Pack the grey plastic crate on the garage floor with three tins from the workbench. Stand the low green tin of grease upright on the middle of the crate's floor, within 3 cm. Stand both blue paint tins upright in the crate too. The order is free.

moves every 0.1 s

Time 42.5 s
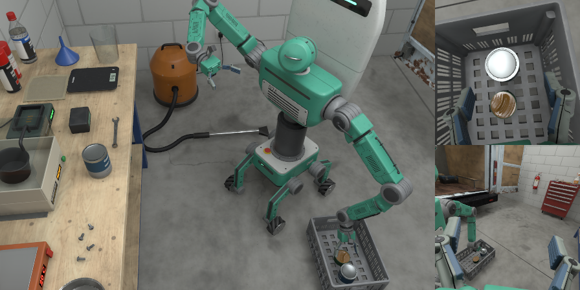C547 R512739563566509425425510435116e486719686 L664945477509585448402500483098e690824489

L477446484498506500500
L476447485498506500500
L474447485498507500500
L473448485497507500500
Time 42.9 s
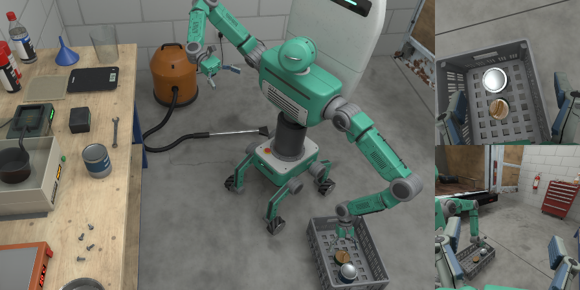C547 R512739563566509425425510435116e486719686 L656926472505584446400500490115e692808482

L471448486497507500500
L471449487498507500500
L470449487498507500500
L469449487497507500500
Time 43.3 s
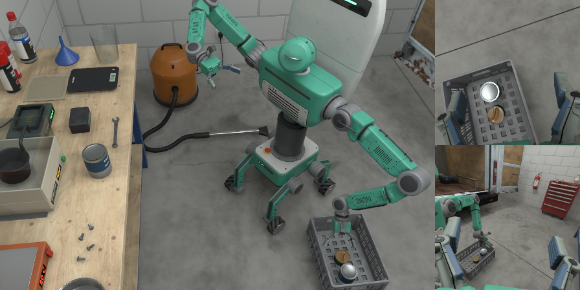C547 R512739563566509425425510435116e486719686 L643904465499582443400500501115e693795479

L469450488497507500500
L469450487497507500500
L468450488497507501500
L468451488498507501500
